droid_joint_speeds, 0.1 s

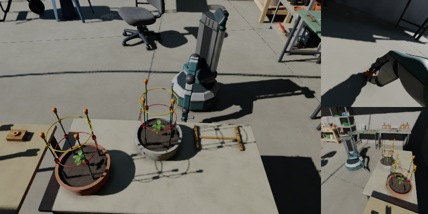R joints -47 86 88 -35 34, 424 430 21, -13 35 -93, 94 34 0, 12, tips 15 33 124, 24 59 125, 7 62 125. Torso joints 85. Base. Camera 1425 1562 1911, -37 -60 -71, -86 51 2

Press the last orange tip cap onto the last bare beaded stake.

[0.00, -0.37, 0.37, 0.00, 0.00, 1.00, 0.001, 0.017, -0.002, 0.000, 0.000, 0.000, -0.008, -0.019, -0.009, -0.001, 0.000, 0.000, 0.00]
